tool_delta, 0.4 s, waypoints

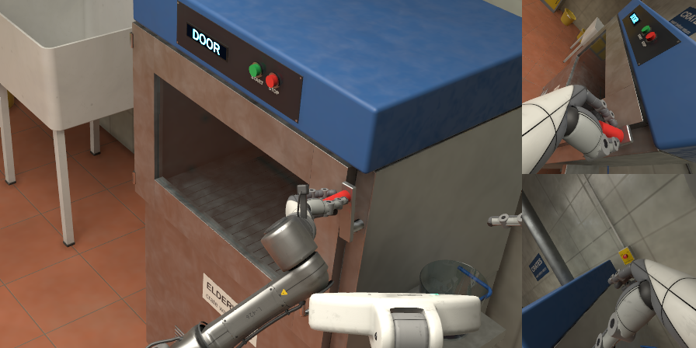R 503 855 1222, -55 28 79, 73 -30 62, 104, tips 9 -10 133, 25 112 135, 7 113 135, -11 113 131. L 214 997 1385, 82 12 57, 56 -37 -74, 17, tips 16 -34 134, 26 -66 135, 6 -69 136, -11 -61 132. Camera 2185, 4 56 83, 100 -7 0

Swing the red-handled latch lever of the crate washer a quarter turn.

R500500501 L492511502500500508485t500482495i497512496m500512495r500499500
